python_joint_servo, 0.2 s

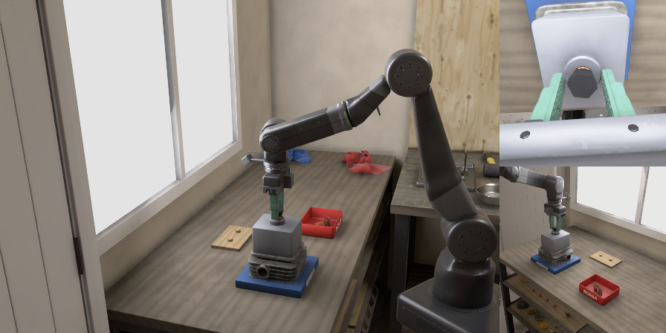R joints -45 29 80 0 70 8, 453 303 203, 0 0 -100, 60 -80 0, 40. Torso joints 438. Base. Camera -633 1105 785, 79 -52 -31, -56 -83 -4
arm.servo_j([-0.788, 0.515, 1.403, 0.001, 1.219, 0.142])
arm.gripper.move(0.040)
torso.move(0.438)
base.move(0.000, 0.000, 0.000)

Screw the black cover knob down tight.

arm.servo_j([-0.788, 0.515, 1.403, 0.002, 1.220, -0.329])
